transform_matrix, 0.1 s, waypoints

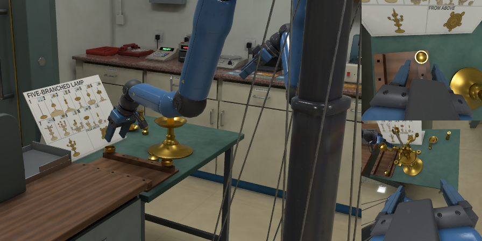R 384 -301 323, 58 40 -71, 56 -83 0, 94. L 619 155 104, 50 1 -87, 2 -100 1, 58. Base. Camera -761 1186 673, 68 -68 -28, -70 -71 2
right matrix: 0.587 0.561 0.583 0.384 0.398 -0.828 0.396 -0.301 0.705 0.000 -0.710 0.323; gripper: 0.094
left matrix: 0.867 0.022 0.497 0.619 0.022 -1.000 0.006 0.155 0.497 0.005 -0.868 0.104; gripper: 0.058
base: 0.000 0.000 0.000

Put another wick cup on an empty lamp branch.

right matrix: 0.592 0.561 0.579 0.384 0.398 -0.828 0.395 -0.300 0.701 -0.003 -0.713 0.323
left matrix: 0.868 0.011 0.497 0.626 0.013 -1.000 -0.001 0.156 0.497 0.007 -0.868 0.094
